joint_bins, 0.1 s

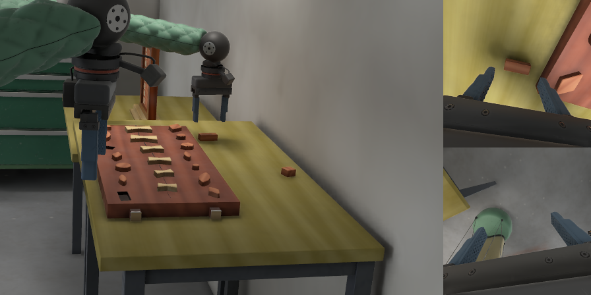R joints 96 89 -77 132 -77 103 -135, 493 -464 234, 0 0 -100, 0 -100 0, 110. L joints 83 77 -88 100 88 -85 -49, 709 597 36, 0 0 -100, -95 -30 0, 74. Torso joints 628. Base. Camera 605 -1499 568, 7 96 -28, 100 -5 8

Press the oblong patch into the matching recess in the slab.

128 128 128 128 128 128 128 255 128 128 128 128 128 128 128 172 128 128 128 128
